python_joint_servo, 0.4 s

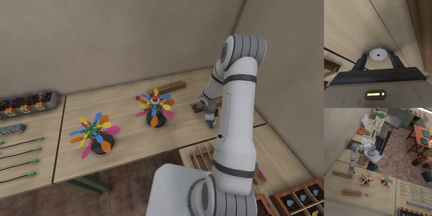R joints -3 51 113 -51 28 -35, 524 -58 16, -3 -37 -93, 100 -7 0, 68. Torso joints 598. Base. Head 11 53. Camera -4 165 801, 59 12 -80, 20 -98 0
arm.servo_j([-0.050, 0.893, 1.977, -0.893, 0.487, -0.611])
arm.gripper.move(0.068)
torso.move(0.598)
base.move(0.000, 0.000, 0.000)
head.move(0.199, 0.930)

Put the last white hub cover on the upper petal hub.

arm.servo_j([-0.051, 0.894, 1.976, -0.893, 0.487, -0.611])
arm.gripper.move(0.045)
